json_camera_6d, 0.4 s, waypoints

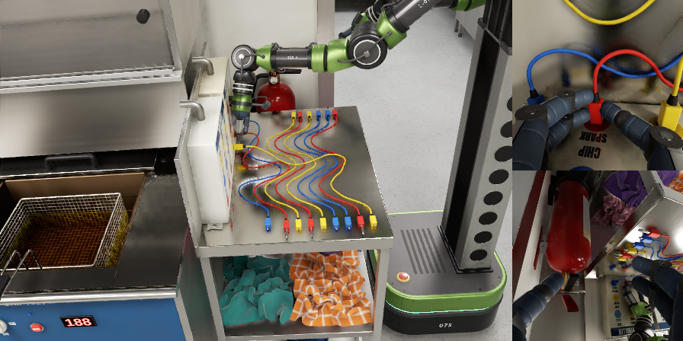R 303 -407 1720, -55 80 24, 42 52 -75, 71, tips 0 -45 145, 12 44 147, -12 44 147. L -46 -121 1548, -4 67 74, -15 73 -67, 7, tips 0 11 143, 12 -12 146, -12 -14 147. Base. Camera 878, -9 -80 -60
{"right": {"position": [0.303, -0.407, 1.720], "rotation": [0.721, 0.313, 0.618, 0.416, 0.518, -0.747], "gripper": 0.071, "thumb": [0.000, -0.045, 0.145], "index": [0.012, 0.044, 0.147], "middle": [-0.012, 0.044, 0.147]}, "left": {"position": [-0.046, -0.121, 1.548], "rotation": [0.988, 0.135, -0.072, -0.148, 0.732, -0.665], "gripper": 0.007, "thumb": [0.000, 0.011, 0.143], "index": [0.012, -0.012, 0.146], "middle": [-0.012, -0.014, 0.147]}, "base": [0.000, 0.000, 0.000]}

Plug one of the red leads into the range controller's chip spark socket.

{"right": {"position": [0.304, -0.407, 1.720], "rotation": [0.721, 0.313, 0.618, 0.416, 0.519, -0.747], "gripper": 0.072, "thumb": [0.000, -0.045, 0.146], "index": [0.012, 0.044, 0.147], "middle": [-0.012, 0.044, 0.147]}, "left": {"position": [-0.045, -0.122, 1.547], "rotation": [0.988, 0.134, -0.073, -0.149, 0.731, -0.666], "gripper": 0.021, "thumb": [0.000, 0.020, 0.146], "index": [0.012, -0.018, 0.147], "middle": [-0.012, -0.018, 0.146]}, "base": [0.000, 0.000, 0.000]}
